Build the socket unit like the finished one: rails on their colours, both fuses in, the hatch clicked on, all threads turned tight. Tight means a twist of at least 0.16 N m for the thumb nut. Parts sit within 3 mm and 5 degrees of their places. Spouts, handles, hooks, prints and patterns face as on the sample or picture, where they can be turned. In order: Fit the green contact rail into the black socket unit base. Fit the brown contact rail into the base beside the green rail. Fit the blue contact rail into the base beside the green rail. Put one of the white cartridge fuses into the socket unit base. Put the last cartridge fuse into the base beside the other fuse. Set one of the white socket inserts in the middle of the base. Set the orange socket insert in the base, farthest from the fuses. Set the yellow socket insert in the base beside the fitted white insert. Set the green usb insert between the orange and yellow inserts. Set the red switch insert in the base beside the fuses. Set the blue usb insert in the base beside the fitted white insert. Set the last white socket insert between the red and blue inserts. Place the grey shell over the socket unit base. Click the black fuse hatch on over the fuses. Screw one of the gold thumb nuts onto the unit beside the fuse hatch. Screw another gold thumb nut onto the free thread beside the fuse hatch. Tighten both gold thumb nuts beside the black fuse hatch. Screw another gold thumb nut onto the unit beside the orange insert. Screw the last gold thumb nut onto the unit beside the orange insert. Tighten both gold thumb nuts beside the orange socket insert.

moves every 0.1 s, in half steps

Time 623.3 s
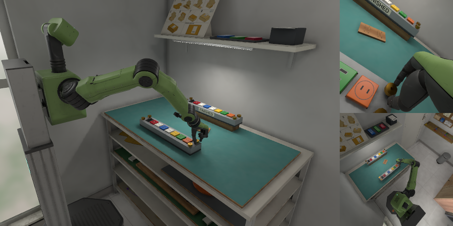C523 R539647499500600499576500566014t515526624i515567625m506543574r490541565e478547455

hold
R507500505498500498500
R512500512495500497500
R496500525
R476500533502500500500
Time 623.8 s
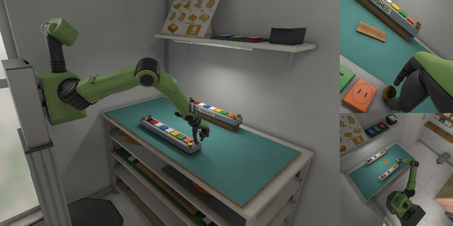C523 R540647501502600497576501565018t511522624i515567625m506543574r490541565e479547459

R466498512507500505500t504504500
R472498483512500508500t505507500
R497500462
R521500460500500502500t500501500
R532502488493500495500t499499500i499495499
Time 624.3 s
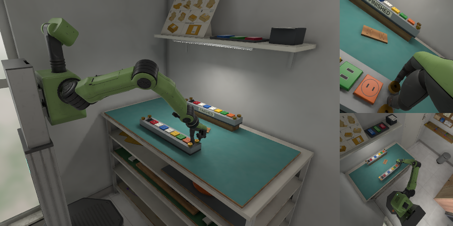C523 R537647498498600503575500566015t516527625i515572626m506543574r490541565e477548452

R526502522488500492500
R504498542493500493500
R477500541500500498500
R465500510507500505500t504504499
R472498481512500508500t505507499
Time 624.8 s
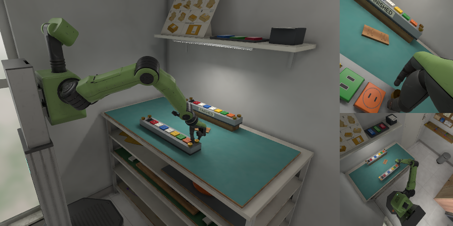C523 R537647503500600499576500566017t514524625i515567625m506543574r490541565e478546458

R497500464507500507500
R523500461500500502500t500501500
R532502486493500495500
R526502520488502490500i501495499
R504498542493500493500
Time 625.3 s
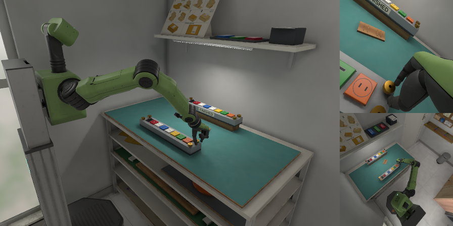C523 R541647499501600498576500565014t515527624i515567625m506543574r490541565e478547457

R477500541500500500500i500500501
R466500512507500507500i500501501
R472498481512500508500t505507499
R497498462t502503500
R523500461500500500500t501500500
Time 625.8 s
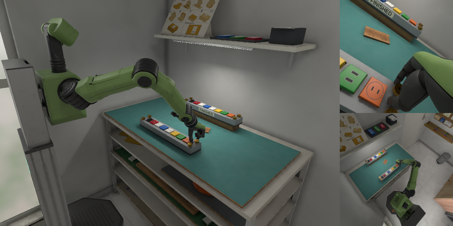C523 R535647500498600503575500566016t515527624i516572627m506543574r490541565e477547452

R534500488493500495500i499495498
R526502520488500492500t499499500i499494498
R502500542i500498499
R477500541500500500500
R465498510507500505500t504504500i500501501
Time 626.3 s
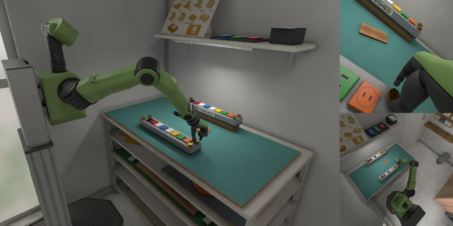C523 R538647503501600498576501566020t511521625i515567625m506543574r490541565e479546460

R472498481512500508500t505507500
R497500462
R523500461500500500500t500501500
R532500488493500495500i500495499
R526502520488502492500t499499500i500494499
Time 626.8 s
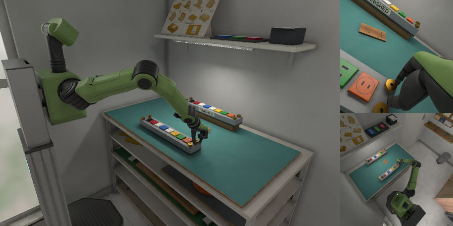C523 R539647497499600501575500566014t515527625i515569626m506543574r490541565e478548453

R504500542i500498500
R477500541500500500500
R466498512507498505500
R472498481512498508500t505507499
R497500462t502503499
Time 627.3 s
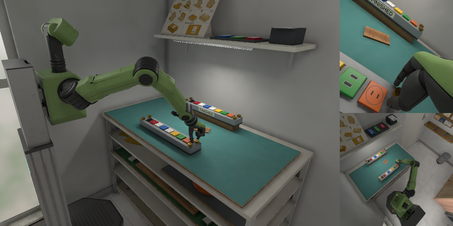C523 R535647502498600501575500566015t515526625i515567626m506543574r490541565e478546455

R523500461502500500500t500501500
R532502488493502495500i500495498
R526502520488502492500t499499500i500494498
R503500540i500499499
R477500541500500500500
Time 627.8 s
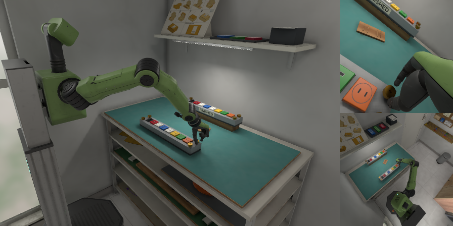C523 R540647501502600497576500565017t511523625i515566625m506543574r490541565e479547459

R466498512507500505500t504504500i500501501
R472498483512498508500t506507500
R497500464t502503500
R523500461502500502500
R532502486493502495500t499500500
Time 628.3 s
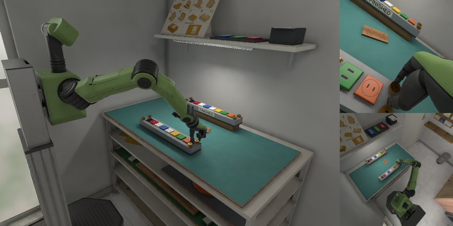C523 R537647498498600502575500566016t516527625i515572626m506543574r490541565e477548452

R526502520488502490500i500494499
R504498542493500493500i500498499
R477500541
R466498512507500505500t504505499i500501500
R472498481512500510500t506508499
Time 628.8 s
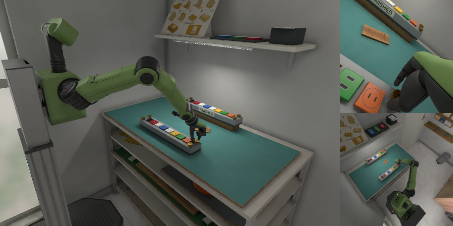C523 R537647503501600499576500565016t514524625i515567625m506543574r490541565e478546458

R497500462t502503499
R523500461500500500500t500501500
R532500488493500493500t499499500i499495499
R526500520488500492500i499494499
R503500540i500498500
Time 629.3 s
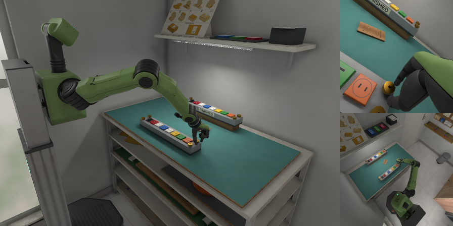C523 R541647499501600498575500566014t515527624i515567625m506543574r490541565e478547457

R477502541500500500500
R466498512507500505500i500501500
R472496483512500508500t505508500
R497500462t502503500
R521500460t500501500
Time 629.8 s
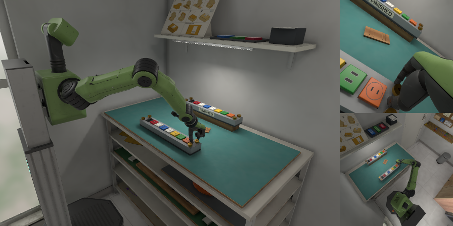C523 R536647500498600503575500566016t516527624i515572626m506543574r490541565e477547453

R532502488493500495500i500495499
R528502519488502490500i500494499
R504500542t500499500i500498500
R477500541500500500500
R466498512507498507500
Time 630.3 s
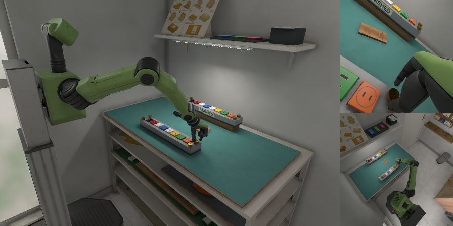C523 R538647503501600498576501565020t511520625i515567625m506543574r490541565e479546460

R472498483512498508500t506508499
R495500462t502503500
R519500460502500502500t500501500
R525500483496502499500
R516502507493502495500i500494499
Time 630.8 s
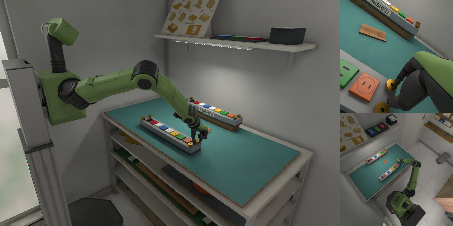C523 R538647497498600502575500566014t515527624i515569626m506543574r490541565e478548452

R507500515
Ri500499500
Ri500501500
hold
R500498500
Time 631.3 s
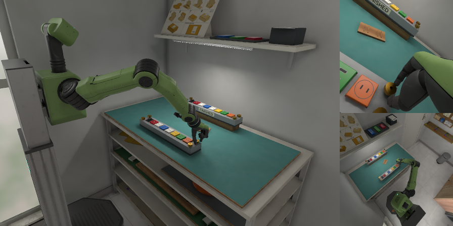C523 R539647498500600500576500565014t515527624i515567625m506543574r490541565e478547455

R498486500504498499500
R498474500506496501500
R500470498506494501500
R502474498506496501500
R500484500
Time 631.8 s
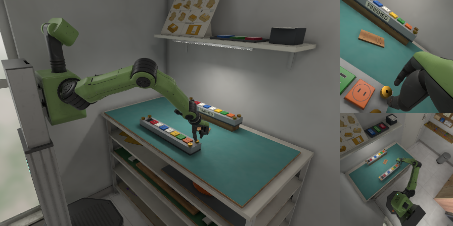C523 R539641499500600504574497568014t515527624i515568625m506543574r490541565e476546451

hold
R498498500500500500500
hold
hold
R500500500t500495501i500505501m500500504
Rt499484502i501516502m499504521
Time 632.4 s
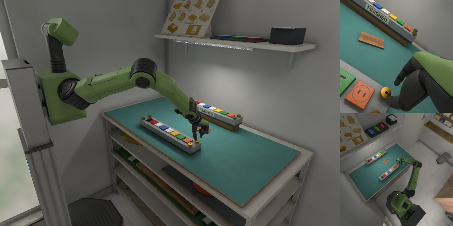C523 R539641499499600505573497568015t515526625i515569626m506543575r490541565e476546450

Rt500471501i504529501m498525543
Rt500468498i508531498m498551545
Rt501476496i506521496m500558527
Rt500488497i505510497m502536507
Rm502518500
